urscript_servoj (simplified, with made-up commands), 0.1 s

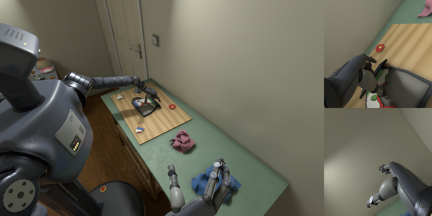R joints 17 28 14 126 -97 49 -135, 498 -191 1255, 23 97 -5, 89 -19 41, 96, tips 15 -12 123, 21 106 124, 4 106 125, -13 107 122, -28 104 102. L joints -38 55 33 97 68 -47 -10, 377 579 847, 0 0 -100, -100 -9 0, 71, tips 15 12 123, 15 -106 124, 6 -42 79, -10 -40 66, -22 -39 60. Torso joints 735. Camera 425 -370 1594, 2 76 -65, 100 -5 -3
right: servoj([0.2995, 0.4931, 0.2414, 2.1949, -1.6989, 0.8586, -2.3644])
right: rq_move(0)
right: set_thumb([0.015, -0.012, 0.123])
right: set_index([0.021, 0.106, 0.124])
right: set_middle([0.004, 0.106, 0.125])
right: set_ring([-0.013, 0.107, 0.122])
right: set_little([-0.028, 0.104, 0.102])
left: servoj([-0.6580, 0.9673, 0.5733, 1.6882, 1.1903, -0.8211, -0.1695])
left: rq_move(66)
left: set_thumb([0.015, 0.012, 0.123])
left: set_index([0.015, -0.106, 0.124])
left: set_middle([0.006, -0.042, 0.079])
left: set_ring([-0.010, -0.040, 0.066])
left: set_little([-0.022, -0.039, 0.060])
set_torso([0.735])

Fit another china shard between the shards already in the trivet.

left: rq_move(64)
left: set_middle([0.006, -0.043, 0.075])
left: set_ring([-0.010, -0.040, 0.065])
left: set_little([-0.021, -0.039, 0.060])
